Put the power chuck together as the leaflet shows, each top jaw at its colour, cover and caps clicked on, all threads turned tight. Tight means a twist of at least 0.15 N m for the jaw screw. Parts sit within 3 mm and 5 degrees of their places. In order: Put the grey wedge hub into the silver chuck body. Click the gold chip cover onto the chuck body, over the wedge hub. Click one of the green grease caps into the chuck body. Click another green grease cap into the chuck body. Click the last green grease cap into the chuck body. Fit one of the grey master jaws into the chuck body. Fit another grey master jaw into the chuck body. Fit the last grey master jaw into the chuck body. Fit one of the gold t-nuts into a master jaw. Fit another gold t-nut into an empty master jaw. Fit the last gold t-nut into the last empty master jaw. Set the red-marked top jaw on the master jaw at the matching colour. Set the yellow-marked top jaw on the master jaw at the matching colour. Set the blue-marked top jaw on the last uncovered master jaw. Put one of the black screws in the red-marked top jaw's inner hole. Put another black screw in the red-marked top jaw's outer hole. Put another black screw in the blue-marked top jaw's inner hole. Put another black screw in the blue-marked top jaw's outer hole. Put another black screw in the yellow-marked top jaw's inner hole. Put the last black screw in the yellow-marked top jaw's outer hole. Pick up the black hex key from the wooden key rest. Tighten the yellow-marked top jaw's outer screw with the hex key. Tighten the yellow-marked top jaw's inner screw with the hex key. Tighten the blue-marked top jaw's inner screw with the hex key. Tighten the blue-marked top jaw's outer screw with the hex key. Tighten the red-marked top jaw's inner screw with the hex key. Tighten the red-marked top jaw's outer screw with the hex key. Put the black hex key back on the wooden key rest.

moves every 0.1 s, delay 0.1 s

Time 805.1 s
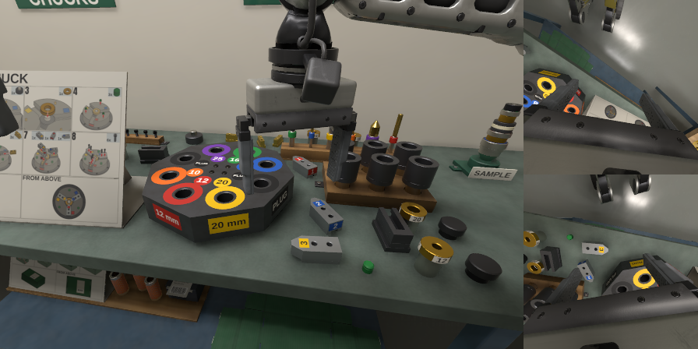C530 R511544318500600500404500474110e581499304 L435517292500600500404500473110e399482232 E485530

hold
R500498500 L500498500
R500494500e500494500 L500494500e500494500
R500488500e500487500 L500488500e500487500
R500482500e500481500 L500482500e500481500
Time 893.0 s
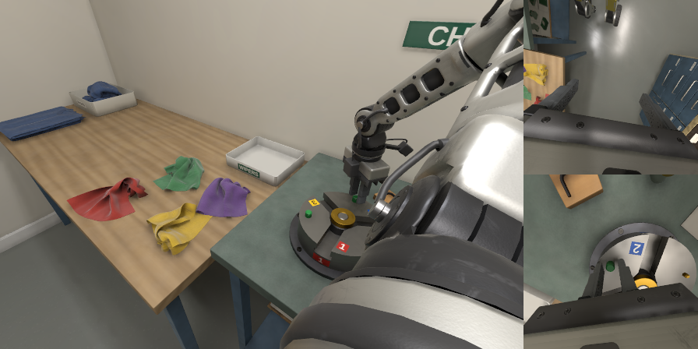C535 R563604370507600502524500403026e578498322 L410515238500600500440500420110e417480169 E447536

R500504500500499496500
R500502500500500498500
hold
hold
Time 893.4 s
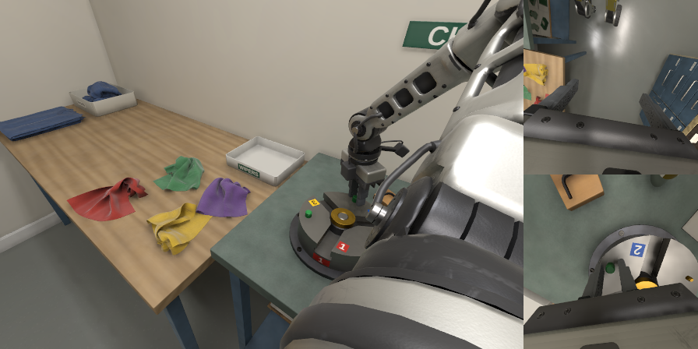C535 R563606370512599503525499403026e576498324 L410515238500600500440500420110e417480169 E447536

R500500500500500500474
hold
hold
hold
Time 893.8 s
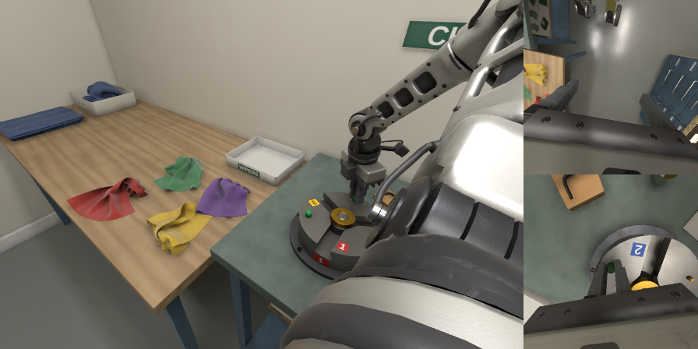C535 R563606370512599503525500403015e576498324 L410515238500600500440500420110e417480169 E447536

hold
hold
hold
R501499499
hold
hold
hold
R501498499
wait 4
R501499499500500499511
R501500499
hold
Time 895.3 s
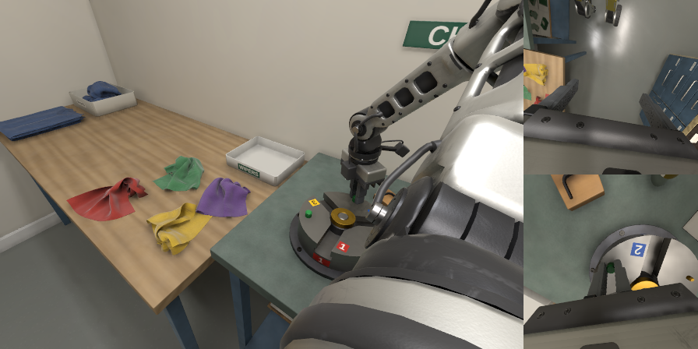C535 R563606370512599503525500403017e576498323 L410515238500600500440500420110e417480169 E447536

hold
hold
hold
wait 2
R499490500
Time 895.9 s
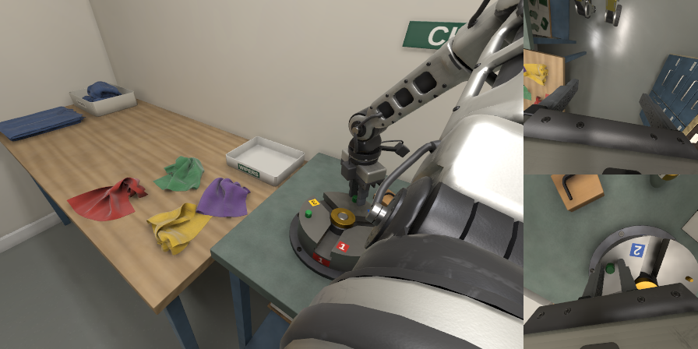C535 R563606370513599503525500403026e575498324 L410515238500600500440500420110e417480169 E447536

R496480498500499500504
R481481489499493501500
R463490478498485502505e498491494
R451496471497480502500e496495499
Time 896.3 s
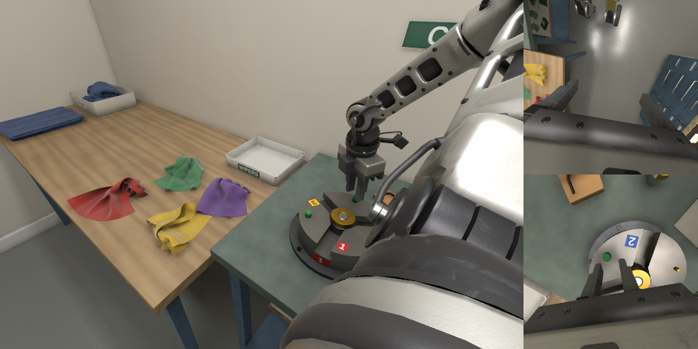C535 R558599367511599503532499405035e575494321 L410515238500600500440500420110e417480169 E447536

R446497469497479502504e493497504
R444499467497478502500e491501508
R443501466497477502505e491506513
R444504466498476502500
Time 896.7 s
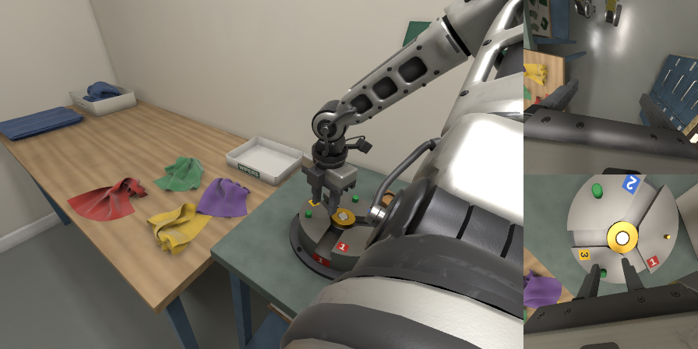C535 R535598353508600502560496420044e572492322 L410516238500600500440500420110e417480169 E447536

R446506467498477503500
R451507469498478503500
R455506472498480503500e491535525
R458506475498481503500
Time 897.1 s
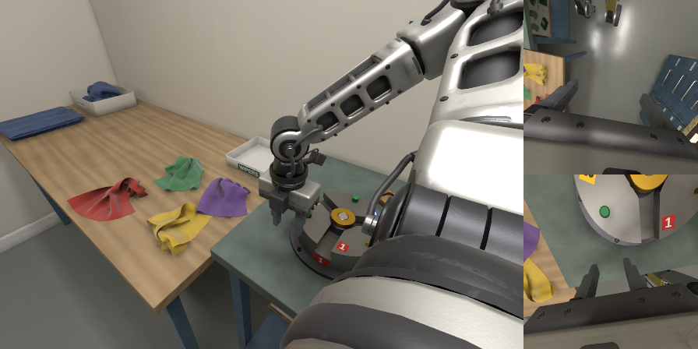C535 R513601339505600501583497445044e567500331 L410516238500600500440500420110e417480169 E447536

R462505479499482503503
R465505482500483503500e464500515
R469504483499485502500
R474503486499487502500
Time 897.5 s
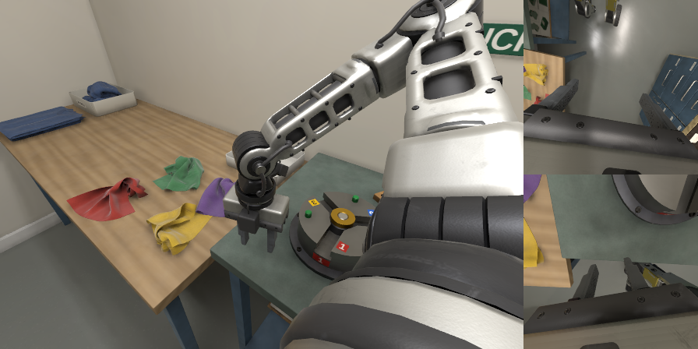C535 R497603329502600501595499469047e558509340 L410515238500600500440500420110e417480169 E447536

R483502492499492502500
R493501497
R498500500
hold
